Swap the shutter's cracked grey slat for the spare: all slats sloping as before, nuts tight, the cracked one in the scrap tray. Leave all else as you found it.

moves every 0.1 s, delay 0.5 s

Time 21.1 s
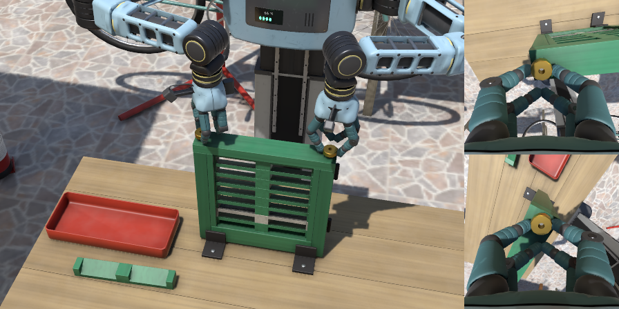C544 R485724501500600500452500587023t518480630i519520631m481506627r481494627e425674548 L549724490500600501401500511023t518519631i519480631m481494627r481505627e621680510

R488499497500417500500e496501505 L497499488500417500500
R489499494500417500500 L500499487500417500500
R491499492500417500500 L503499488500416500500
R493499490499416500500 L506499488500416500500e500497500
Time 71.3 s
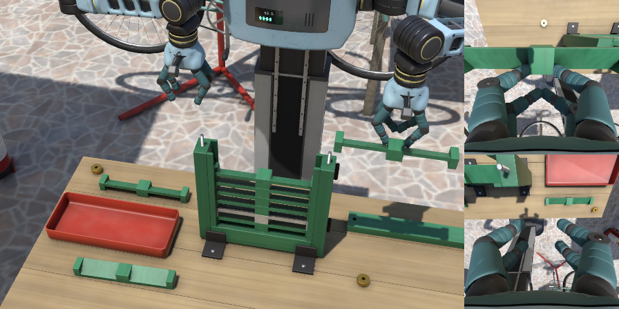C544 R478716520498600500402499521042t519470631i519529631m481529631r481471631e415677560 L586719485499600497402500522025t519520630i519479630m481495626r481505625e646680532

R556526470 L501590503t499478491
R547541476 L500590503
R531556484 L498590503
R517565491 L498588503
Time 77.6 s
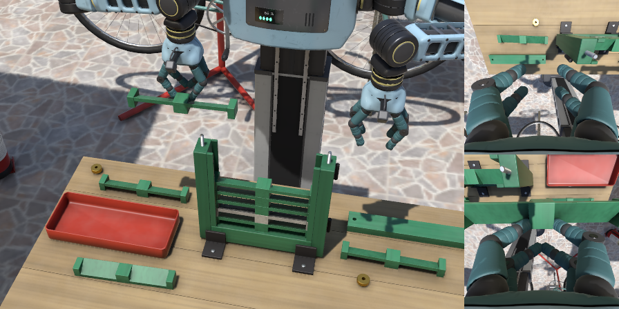C544 R466714527500600498402500521025t519480630i519521631m481505625r481495625e408678578 L565717489500600497402501521042t519529631i519471631m481471631r481529631e632677518

R483579512 L433516516
R491583507 L440530514501500501500
R497585504 L456547511
R500586503 L471560508
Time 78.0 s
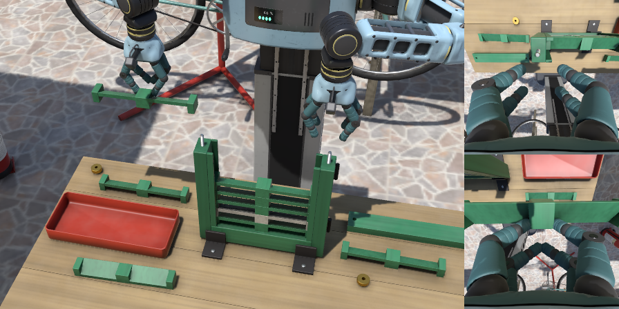C544 R446724538499600499402500521025t519480630i519521631m481505625r481495625e406680605 L542716494501600499402501521042t519529631i519471631m481471631r481529631e613675508

R502586502 L486568504
R503585502 L495571502
R503578502 L500565501
R503569502e500522472 L502555501
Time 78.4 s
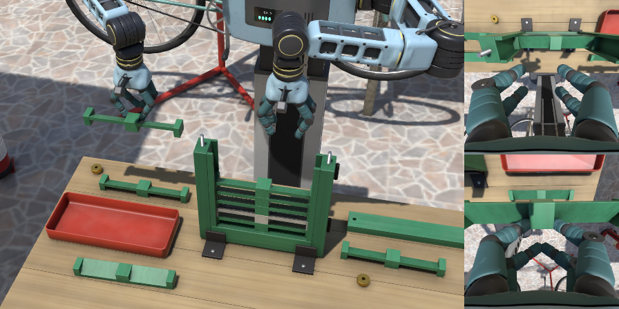C544 R439749541499600500402499521025t519480630i519521631m481505625r481495625e407681608 L521721498501600500402501521042t519529631i519471631m481471631r481529631e595678503

R503553502e501517476 L502540501
R502536501 L502528501
R502520501 L502516501
hold
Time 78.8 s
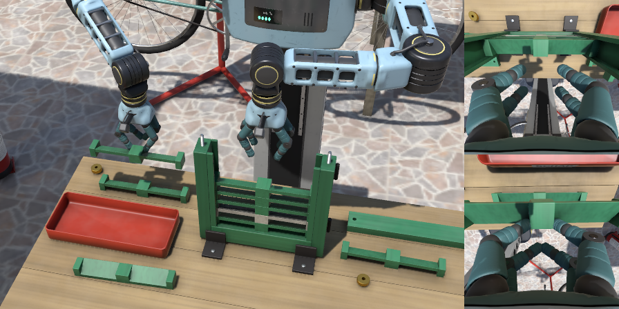C544 R439776541498600500402499521025t519480630i519521631m481505625r481495625e406688600 L516742500501600500402501521042t519529631i519471631m481471631r481529631e592687503

hold
hold
hold
hold
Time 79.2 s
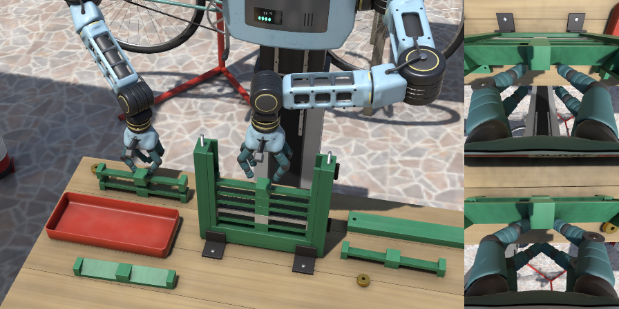C544 R439792542499600500402499521025t519480630i519521631m481505625r481495625e406693594 L516755500501600500402500521042t519529631i519471631m481471631r481529631e592692504

hold
L502500501
L503500500
hold
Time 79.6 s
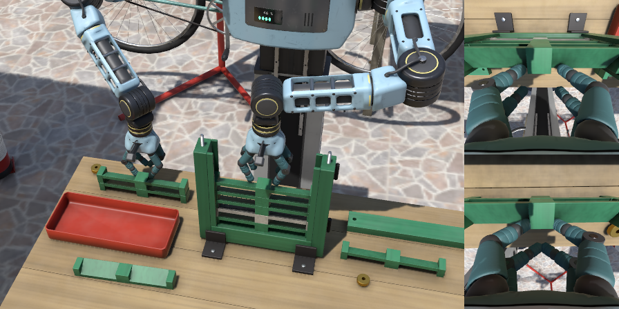C544 R439794542498600499402499521025t519480630i519521631m481505625r481495625e406693593 L516756500500600500402500521042t519529631i519471631m481471631r481529631e592692504

hold
L502499501
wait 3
Rt500513496i500478492m500490495r500510495 Lt500489500i500510500m500510500r500490500
R501499500t500501500i500498500m500499500r500501500 L501500501t500488500i500511500m500512500r500489500
Rt500498500i500502500m500502500r500498500 Lt500495500i500505500m500505500r500495500
Rt500496500i500504500m500504500r500496500 Lt500495497i500510497m500509497r500491497
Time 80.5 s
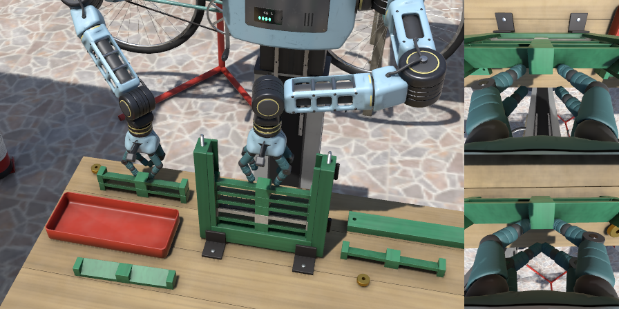C544 R439794542498600499402499521025t519480630i519521631m481505625r481495625e406693593 L516756500500600500402500521042t519529631i519471631m481471631r481529631e592692504

R500499501t500492500i500507500m500513502r500487502 Lt500486494i500524491m500520492r500480492
Rt500491501i500507500m500516504r500484504 Lt500478490i500534483m500530484r500470484
R501497501t500497501i500504500m500516504r500484504 Lm500524487r500476487
R501494501i500501500m500512503r500489503 Lt500476490i500535483m500516491r500483491
R501481501 L501498501r500484492
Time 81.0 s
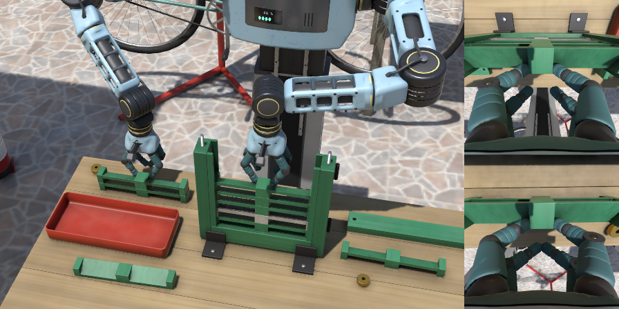C544 R439794542498600499402499521030t519477630i519524631m481507626r481492626e406693593 L516756500500600500402500521029t519522631i519476631m481480631r481521631e592692504

R501465501m500504501r500496501 L501495501
R501446501 L501483501
R501431501t500499500r500498500 L502468501
R501421501m500501500 L502454501t499478491i500536482e503478498
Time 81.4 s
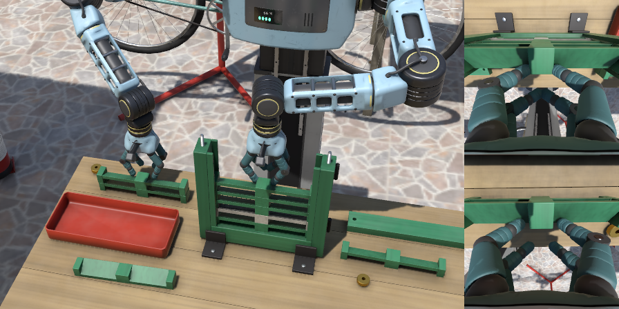C544 R439793542498600499402499521043t519470631i519530631m481523630r481477630e406693594 L516756500500600500402500521026t519520630i519478630m481495625r481505625e592692504

R501416501 L501445501e502473498
R501415501m500501500e504484526 L501441501e499471498
R501415501 L501440501
R501416502 L501439501
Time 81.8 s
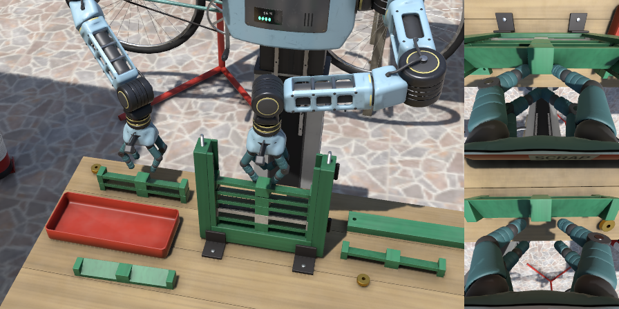C544 R439782542498600499402499521041t519472631i519529631m481528631r481472631e406688600 L516754500500600500402500521025t519519630i519478631m481494625r481505625e592691504

R502419502 L501440501
R502430502 L501446501
R502445502 L501455501
R501465502 L502470501
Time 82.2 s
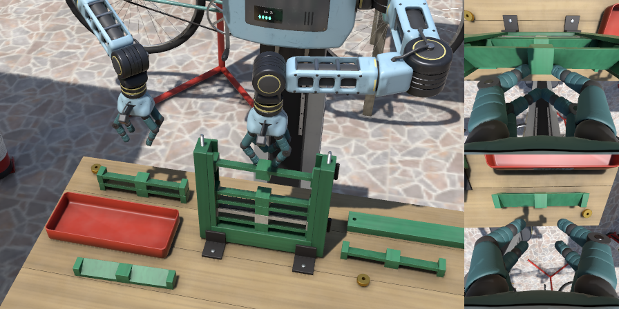C544 R439757541498600498402499521042t519471631i519529631m481529631r481471631e407682609 L516737500500600500402500521025t518519630i519478631m481494625r481505626e593682503

L501483501
hold
hold
hold
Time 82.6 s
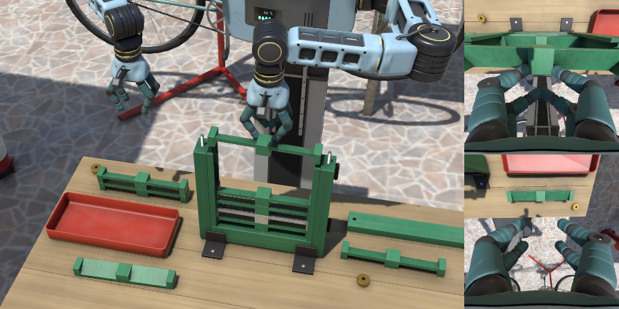C544 R439733541498600498402499521042t519471631i519529631m481529631r481471631e407680611 L516719500500600500402500521025t518519630i519478631m481494625r481505626e592675503

R502499501
R503497500 L503498501
R507488498 L512489499
R514479493 L524479496e519486503
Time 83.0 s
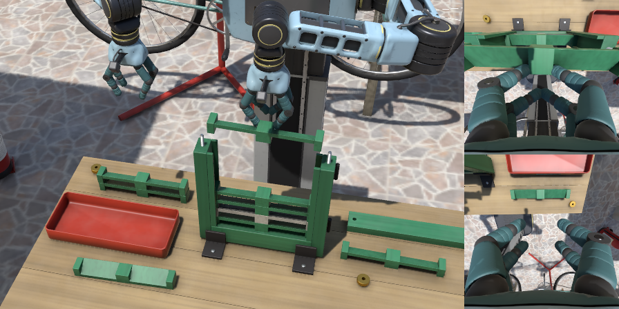C544 R439727542498600499402499521042t519471631i519529631m481529631r481471631e407680611 L516714500500600500402500521025t518519630i519478631m481494625r481505626e591673504

R529473485 L544479491499499500500t501478491i499536481e540482507
R544474477 L563485487e557488511
R557479471 L577492484
R564486467e505497418 L585497482499499499500
R566492465500500499500e515494416 L587499482
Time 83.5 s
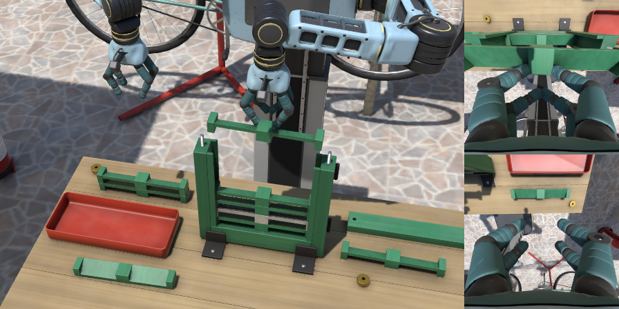C544 R440725541498600499402499521042t519471631i519529631m481529631r481471631e407680609 L517712500500600500402500521025t518519630i519478631m481494625r481505626e594671504

R567496465 L587500483
R567498466 L586502484499500498500
R567499466 L585506484
R567500466 L582516484499500498500
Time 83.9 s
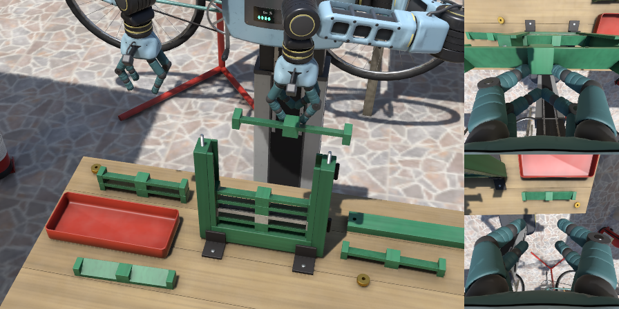C544 R453717534498600499402498521042t519471631i519529631m481529631r481471631e406679587 L536707495500600499402500520025t519519630i519478631m481494625r481505626e613669508

R567500465 L578529485499499498500
R567500465 L567546487
R566502465499500498500 L554561490
R564509466 L537572494
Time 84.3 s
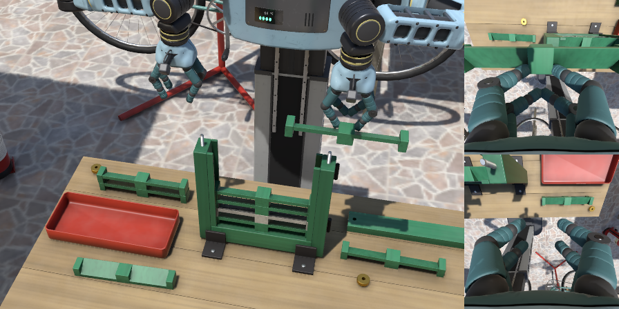C544 R473716523499600500402499521042t519471631i519529631m481529631r481471631e414678562 L562708489500600498402501520025t519519630i519478631m481494625r481505626e633673519

R559519468 L522580497
R549535473 L511584500
R536551480 L504586501
R521563488499499499500 L501587502
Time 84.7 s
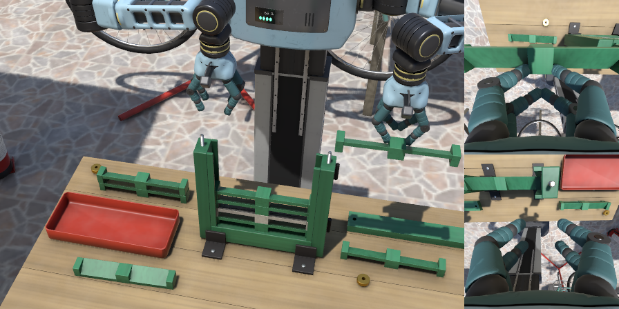C544 R494716512498600500402498521042t519471631i519529631m481529631r481471631e430676543 L586717484501600497402502519025t519519630i519478631m481494625r481505626e646679532

R510571494e510528496 L499587503t500479492i499537481
R503574498 L498587503e489519487
R499573500499500499500 L498586503e487521486
R498566502 L499579503
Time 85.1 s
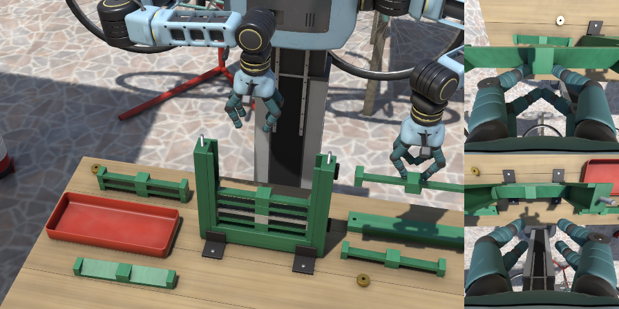C544 R513722502499600500402499521042t519471631i519529631m481529631r481471631e445679533 L593742483502600498402502519025t519519630i519478631m481494625r481505626e648685536

R497555502 L500570503
R498541502 L500553503
R498528502 L499537502
R499516501 L499521502
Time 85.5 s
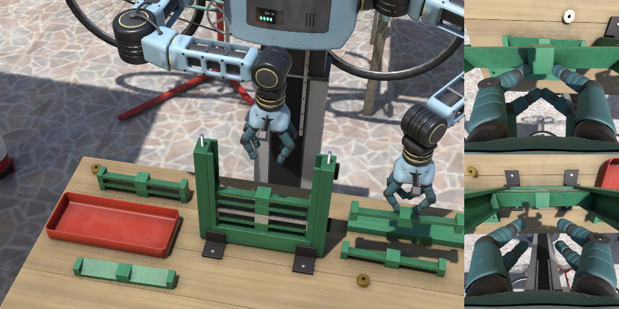C544 R517744499499600500402499520042t519471631i519529631m481529631r481471631e448688532 L593769483502600498402503519025t519520630i519479631m481494625r481505626e645691533

L499510501
hold
hold
hold
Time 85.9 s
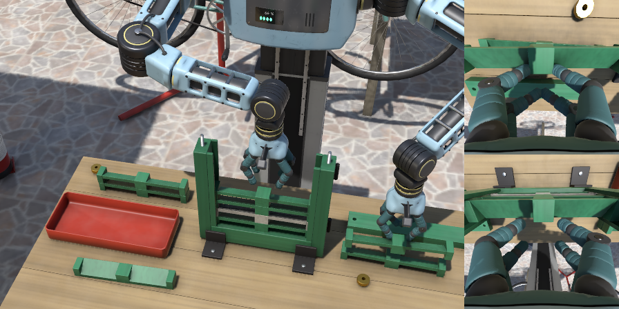C544 R517761499500600500402500521042t519471631i519529631m481529631r481471631e449695533 L594790483502600498402503519025t519520630i519479631m481494625r481505626e641697529

hold
hold
L499499501
L497499502
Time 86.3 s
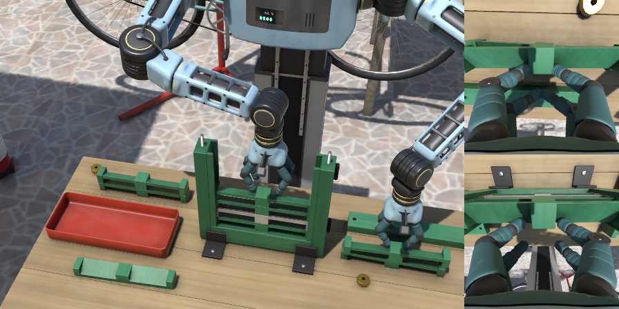C544 R517764499500600500402500521042t519471631i519529631m481529631r481471631e449696533 L594794483502600497402503519025t519520630i519479631m481494625r481505626e641698529

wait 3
R499500502
hold
hold
R498499502t500506500i500494500m500495500r500506500 Lt499483494i500528487m500513493r500488493
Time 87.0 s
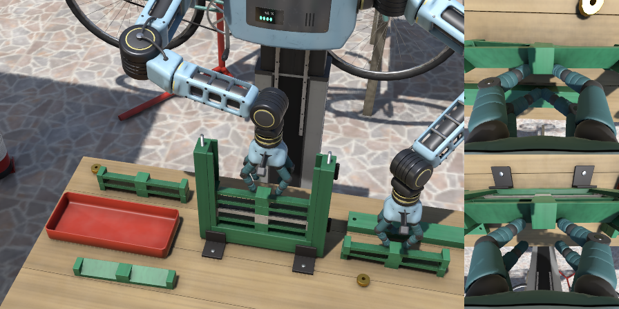C544 R517764499500600500402500521042t519471631i519529631m481529631r481471631e449696533 L593794483502600497402503519025t519520630i519479631m481494625r481505626e640698529

R497499502t500505500i500496500m500497500r500504500 L499498501t500494499i500510497m500504498r500496498
Rt500507498i500489497m500489498r500511498 Lt500501500i500499500m500499500r500501500
Rt500505500i500495500m500496500r500504500 Lt500503500i500497500m500497500r500503500
Rt500505500i500495500m500496500r500504500 L500498501t500505499i500496499m500495500r500505500
Rt500499501i500501501m500497501r500503501 Lt500509500i500492500m500485503r500516503
Ri500501500r500504501 L500497501t500506500i500494500m500483504r500517504
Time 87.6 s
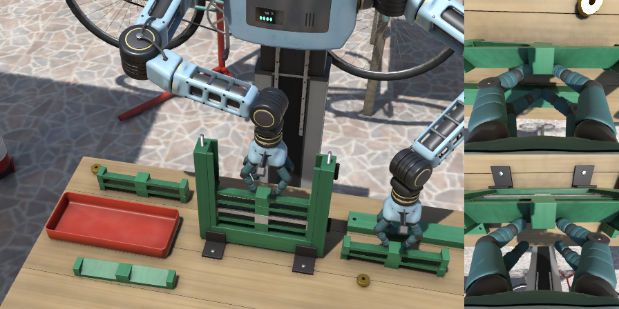C544 R517764500500600500402500521035t519475631i519526631m481526631r481474631e449696533 L593794483502600497402503519026t519521630i519478631m481494626r481505626e640698529

Rt500503499i500496499m500499500r500502500 L499495501t500503501i500498500m500485504r500515504
R499499501t500513496i500482494m500486495r500514494 L499485501m500490502r500510502
R499496501t500521492i500470487m500474488r500526487 L499472501i500501500m500495501
R499483501t500524489i500464482m500470483r500529483 L499455501m500497501r500504501
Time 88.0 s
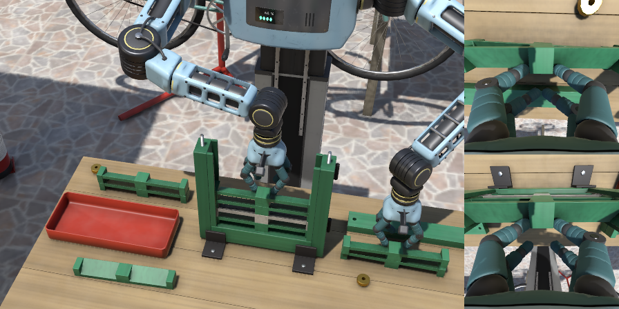C544 R516763500500600500402500521029t519478631i519523631m481521631r481480631e448696533 L593793483502600497402503519037t519526630i519473631m481488627r481512627e641698529

R499469502m500480489r500519489 L499442502
R499456502t499523490i500463481m500482489 L499433502
R499448502r500518490 L500429502
R499443501 L500427501
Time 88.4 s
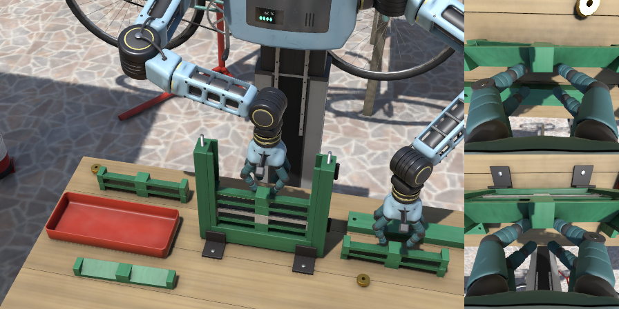C544 R516763500500600500402500521026t519479631i519522631m481508627r481493627e448696533 L593790483502600497402503519043t519529631i519471631m481473630r481527630e642697529

R500441501 L500426501
R500441501 L499426501
R499441502 L499426501
R499441502 L499428502
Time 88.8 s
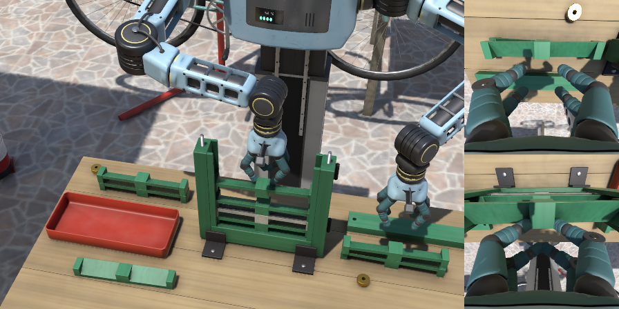C544 R516752500500600500402500521025t518480630i519522631m481506626r481495626e447691533 L593771483502600496402503519042t519529631i519471631m481471631r481529631e646691533

R499442502e503482500 L499432502e500484499
R500448502e506476499 L500443502
R500457501 L500456501
R499471501 L499472501
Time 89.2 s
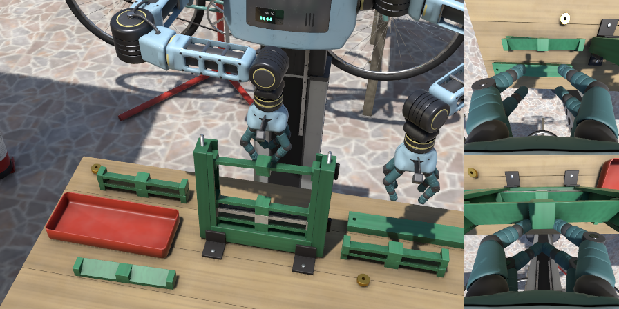C544 R516734500500600500402500521025t518480630i519522631m481506626r481495626e447683533 L593748483502600496402503519042t519529631i519471631m481471631r481529631e649686536

hold
hold
hold
hold
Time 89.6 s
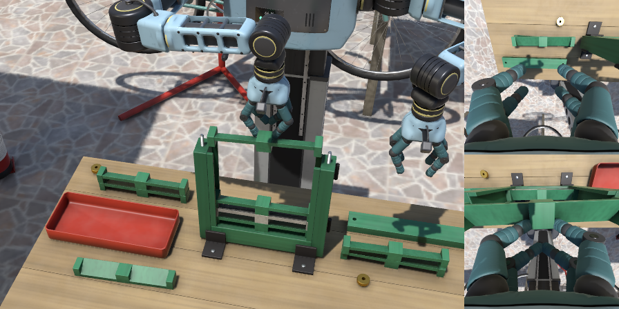C544 R516717500500600500402500521025t518480630i519522631m481506626r481495626e448675532 L593730483502600496402503519042t519529631i519471631m481471631r481529631e649681536

hold
R485499510 L492488503
R468499519499500501500 L482477505
R448500530 L463472510
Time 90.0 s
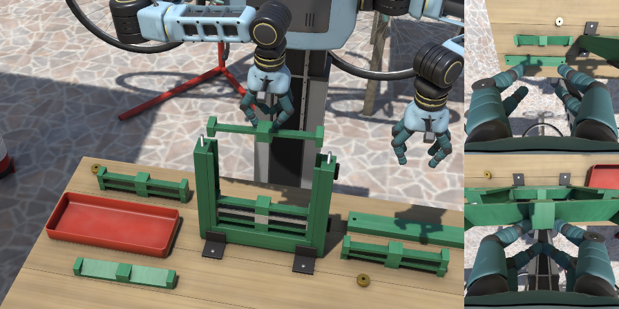C544 R516714500500600500402500521025t518480630i519522631m481506626r481495626e448673532 L593726483502600497402503519042t519529631i519471631m481471631r481529631e648680536

R433500538499501501500t501522491i499463481 L445474514500501501500
R424500543499501501500i499463481 L431480517501501501500
R421500545i499463481 L425487518
R421500546500501502500i499463481 L423493519
R422500546500501502500i499463481 L422497519501500501500e446492459
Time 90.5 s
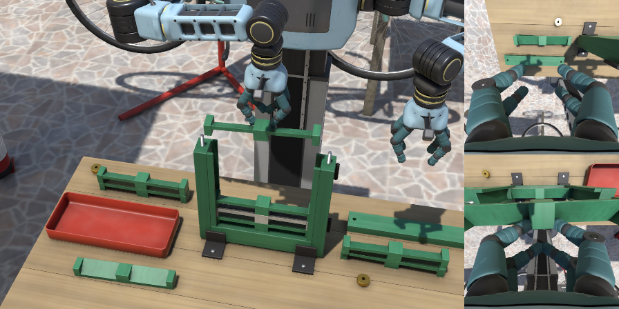C544 R512713502500600499402500521025t518480630i519522631m481506626r481495626e441674536 L591723484502600497402502519042t519529631i519471631m481471631r481529631e646679533

R422501546500501503500i499463481 L422499520e440492462
R422504547i499463481 L422499520501501501500e438491467
R423512546500501502500i499463481 L422500520501501501500
R427523544500501502500i499463480 L422503519
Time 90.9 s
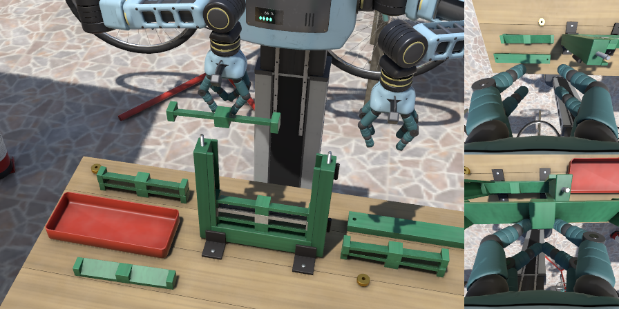C544 R489714514500600497402500521025t519480630i519522631m481506626r481495626e420676553 L570716488502600498402502520042t519529631i519471631m481471631r481529631e635677520

R436541538i499463480 L426514518501500502500
R447556532500500502500i499463480 L433528516
R463570523i499463480 L450547513
R478579516i499463480 L467562508
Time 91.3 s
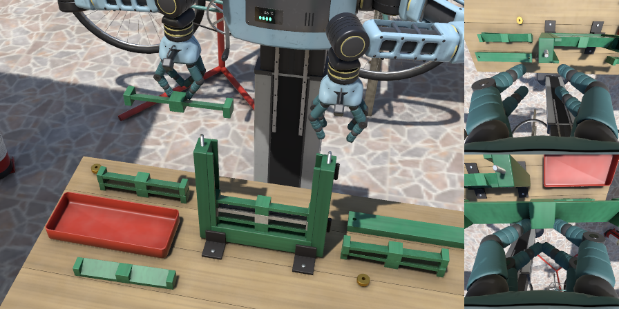C544 R464714528498600496403499522025t519480630i519522631m481506626r481495626e407678581 L545716493501600499402502520042t519529631i519471631m481471631r481529631e616674509

R489584509i499463480 L484572505
R496587505i499463480 L494578502
R500589503i499463480 L499580501
R501588503i499463480 L501580501
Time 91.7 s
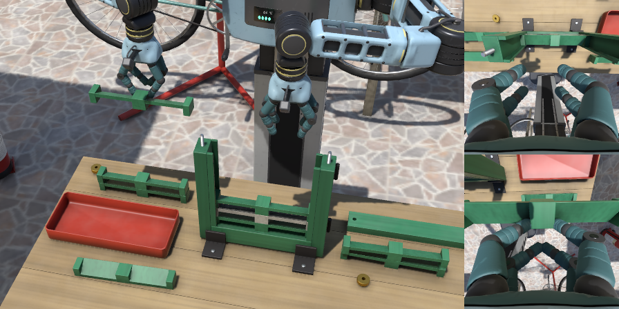C544 R444727539497600496403498523025t519480630i519522631m481506626r481495626e406680607 L522721499501600500402501520042t519529631i519471631m481471631r481529631e596676504

R502582503i499463480 L502572501
R502573502i499463480 L503562501
R503556502i499463480 L503547501
R503539502i499463480 L503532501
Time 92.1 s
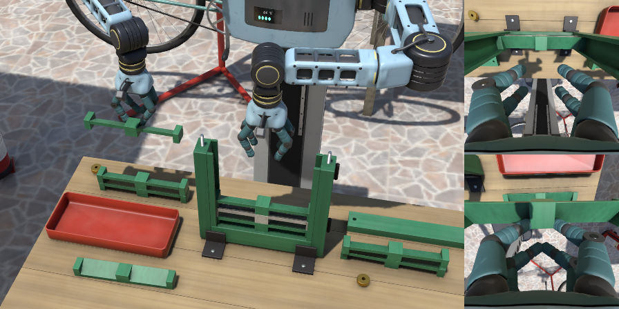C544 R440754541496600497403497523025t519480630i519522631m481506626r481495626e407682608 L516743500501600500402500520042t519529631i519471631m481471631r481529631e592686503

R503522501i499463480 L502518500
Ri499463480
Ri499463480
Ri499463480 L502501501
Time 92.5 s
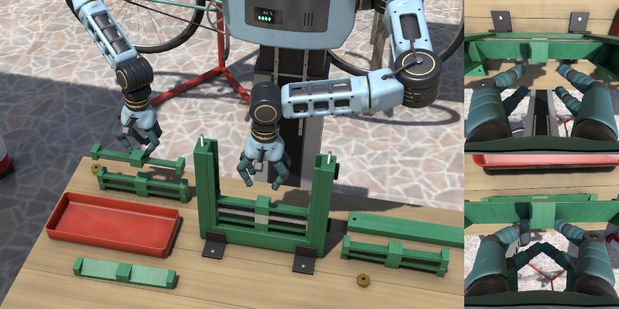C544 R439779542496600497403497523025t519480630i519522631m481506626r481495626e406688600 L515764500500600500402500520042t519529631i519471631m481471631r481529631e590696505

Ri499463480 L502500501500501500500
Rt500522492i499463480
Ri499463480
Ri499463480
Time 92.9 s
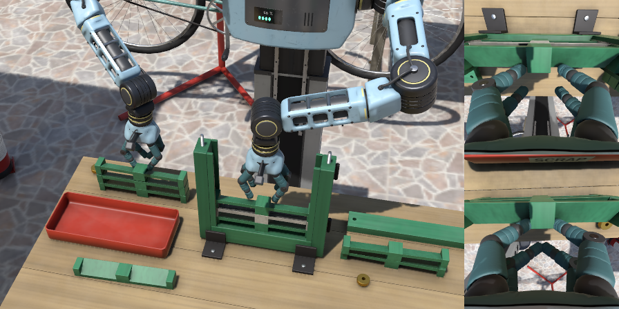C544 R440786542496600497403497523025t519480630i519522631m481506626r481495626e406691598 L516771500500600500402500520042t519529631i519471631m481471631r481529631e590698505

Ri499463480
Ri499463480r500517489
Ri499464481m500483490 L502500500
R502500501t499521492i499464481r500517490
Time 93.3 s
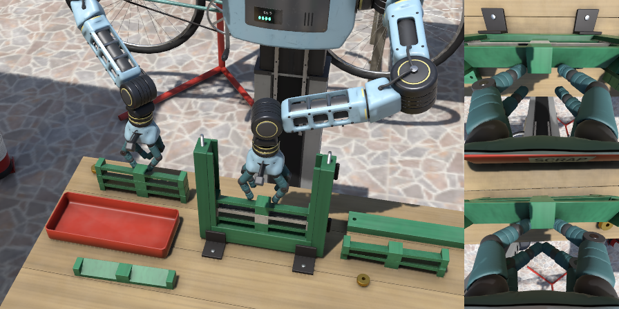C544 R440786542496600496403497523025t519480630i519522631m481506626r481495626e406691598 L516771500500600500402500521042t519529631i519471631m481471631r481529631e590698505

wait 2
Rt500521492i499464481r500516490
Ri499464481
Ri499464481
Ri499464481
Rt500511497i499481493m500491496r500508496 Lt500488500i500511500m500512500r500488500
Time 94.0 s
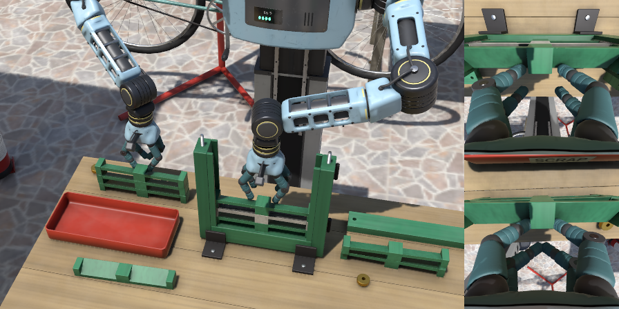C544 R440786542496600496403497523025t519480630i519522631m481506626r481495626e406691598 L516771500500600500402500521042t519529631i519471631m481471631r481529631e590698505

R502499500t499500500i500499500m500501500r500501500 L502499500
Rt500498500i500502500m500502500r500498500 Lt500498499i500503499m500504499r500496499
Rt500496500i500504500m500504500r500496500 Lt500492496i500515495m500513495r500487495
R501499501t500491500i500508500m500513502r500485502 Lt500483493i500528489m500524489r500476489
Rt500491500i500508499m500516503r500482503 Lt500477490i500534484m500530484r500470484
R501498501t500496500i500503499m500515503r500483503 Lm500521488r500479488
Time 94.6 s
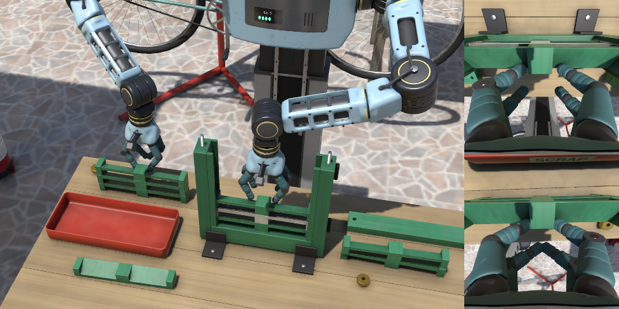C544 R440786542496600496403497523026t519480631i519522631m481506627r481495626e406691598 L516771500500600500402500521032t519523631i519475631m481476631r481524631e590698505

R501497501i500499500m500510502r500489503 Lt500476491i500533484m500517491r500483491
R501492500m500506501 L501499501i500534483
R501484501m500504501r500496501 L501498501
R501473501 L501490501
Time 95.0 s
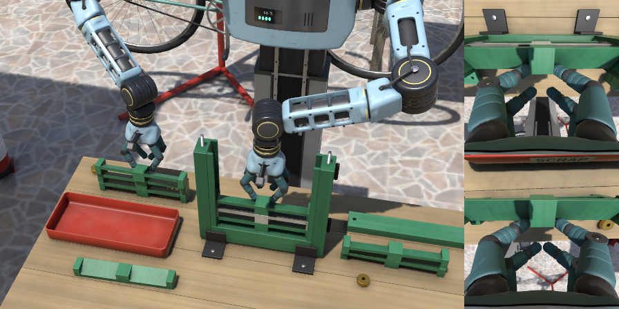C544 R440786542496600496403497523039t519473631i519528631m481515628r481487628e406691598 L516771500500600500402500521026t519521630i519479630m481494625r481506625e591698505

R501462501 L502477501
R501453501 L502463501
R501446500 L501453501
R501443501 L501446501
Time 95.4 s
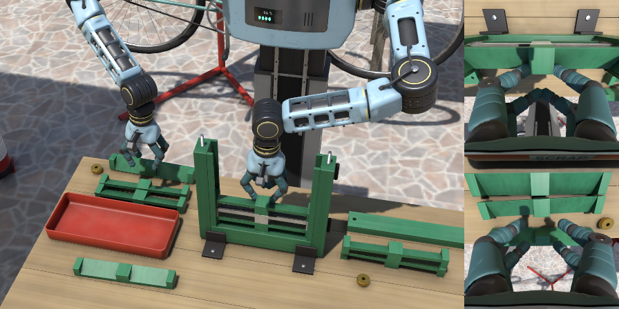C544 R440785542496600496403497523042t519471631i519529631m481527630r481473631e406690598 L516771500500600500402500521025t519520630i519479630m481495626r481505626e591698505

R501442501 L501444501
R501442501e503492517 L501443501e501483499
R501441501 L501443501e502473498
R501441501 L501443501e500471498
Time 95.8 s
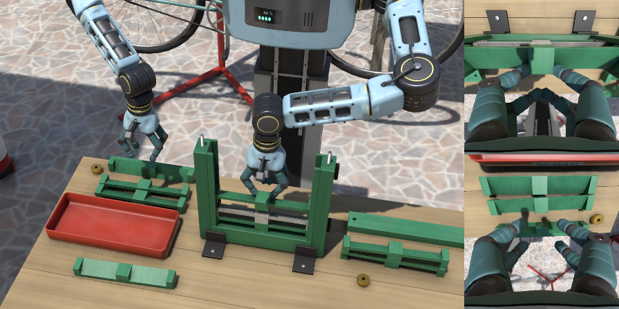C544 R440774541496600496403497523042t519471631i519529631m481528631r481471631e406685604 L516764500500600500402500521025t519520630i519479631m481495626r481505626e592694504

R501441501e501496506 L502442501e499468499
R501444501e501500504 L501443501
R502448501 L501442501
R502455501 L501446501
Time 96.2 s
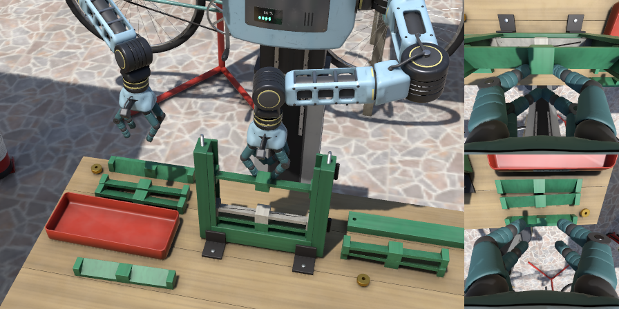C544 R440753541496600496403497523042t519471631i519529631m481528631r481471631e407681610 L516744500500600500402500521025t519520630i519479631m481495626r481505626e593687503

R501464501 L501453501
R501475501 L502466501
L502479501
hold
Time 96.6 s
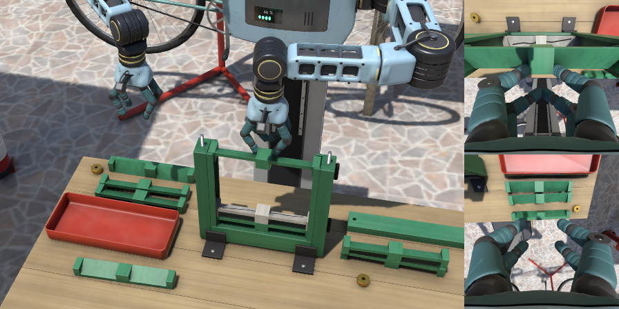C544 R440736541496600496403497523042t519471631i519529631m481528631r481471631e407680612 L516727500500600500402500521025t519520630i519479631m481495626r481505626e593678503

hold
hold
hold
R510486496 L513491498
